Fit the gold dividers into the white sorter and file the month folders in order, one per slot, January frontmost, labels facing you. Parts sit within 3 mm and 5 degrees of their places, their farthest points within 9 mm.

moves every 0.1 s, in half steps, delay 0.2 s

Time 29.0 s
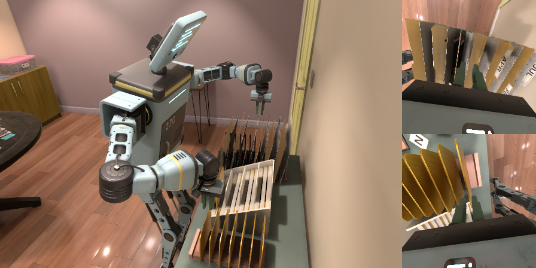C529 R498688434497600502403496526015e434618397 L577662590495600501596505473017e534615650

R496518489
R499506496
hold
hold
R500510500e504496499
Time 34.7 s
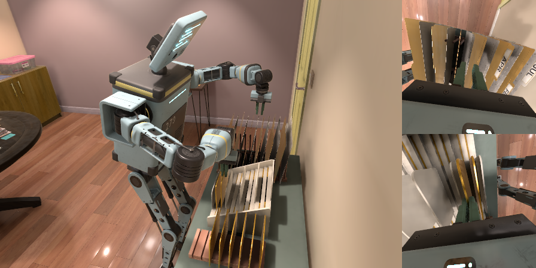C529 R519694493499600501403499526004e484625424 L577662590495600501596505473017e534615650

R498510500
R498510500
R498512500
R498512500
R500512500
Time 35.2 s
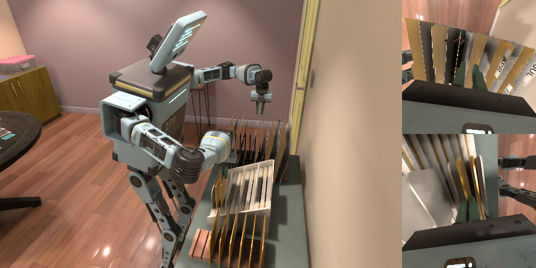C529 R518697493500600501404500526004e484626425 L577662590495600501596505473017e534615650

R498512500
R498514500
hold
hold
hold
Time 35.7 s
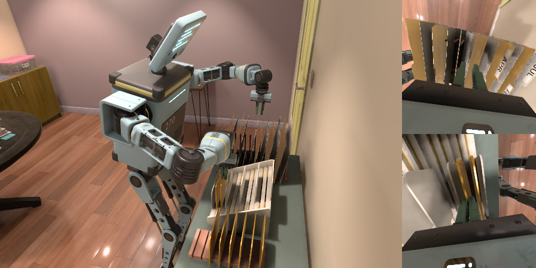C529 R518698493500600501404500526004e483627425 L577662590495600501596505473017e534615650

R498506500
R498502500500500500510
R500502500500500500505
R500502500
hold
hold
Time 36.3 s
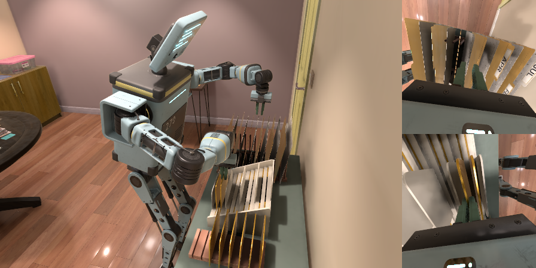C529 R518698493500600501404500526004e484627425 L577662590495600501596505473017e534615650

hold
R500498500
R500488500
R500474498
R498454486
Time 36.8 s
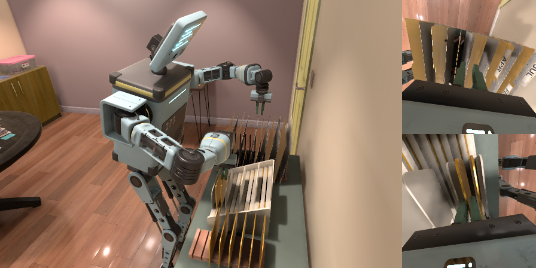C529 R518698493500600501404500526008e483627425 L577662590495600501596505473017e534615650

R492442469500500502507
R487456439
R479480414
R477496405e429482442
R479500404
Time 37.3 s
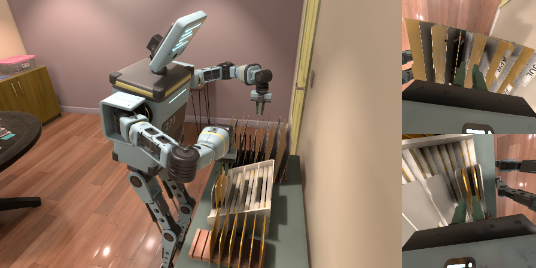C529 R517687486500600501404499526015e479621419 L577662590495600501596505473017e534615650

R479500404
R479500404
R477500405
R476500403500500502500
R479502404
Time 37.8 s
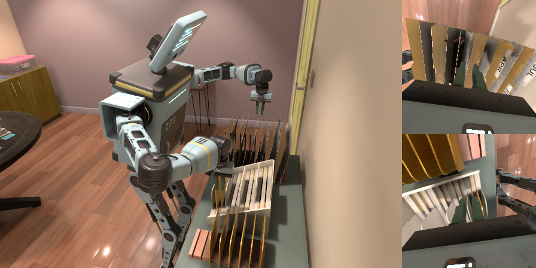C529 R511686459500600501404499526015e458618404 L577662590495600501596505473017e534615650

R479506404
R480512412e443492486
R482518422e454494492
R488522445
R493522471
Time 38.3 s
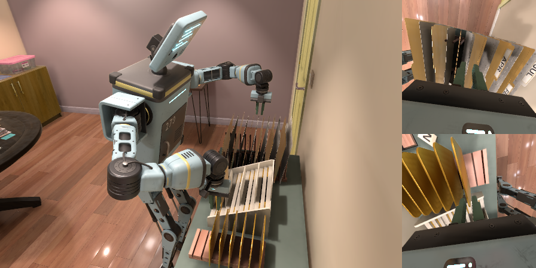C529 R505688433499600501403499526015e438616398 L577662590495600501596505473017e534615650

R496518489
hold
hold
hold
R504508499501500504500
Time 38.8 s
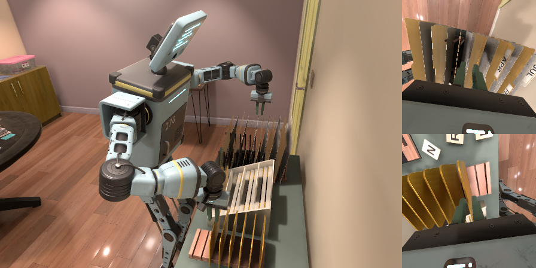C529 R503692425499600501404499526015e434617397 L577662590495600501596505473017e534615650

R508520499
R506530499501500504500
R502534500
R500528500
R500518500
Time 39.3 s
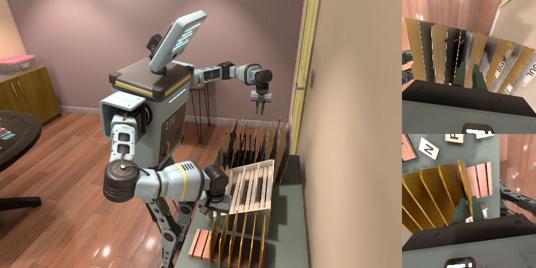C529 R504697425496600501404496526015e437618398 L577662590495600501596505473017e534615650

hold
hold
R500500500500500500485
hold
hold
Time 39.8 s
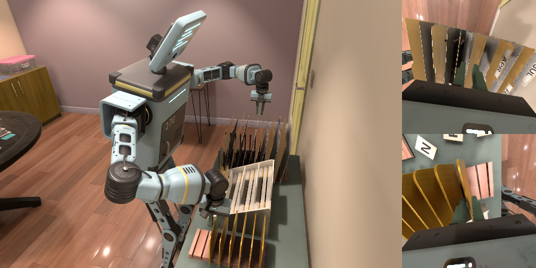C529 R504700425496600501404496526015e438620398 L577662590495600501596505473017e534615650

hold
R500496500
R500478500
R500454500
R498426500500500498500
R498406500499500496500
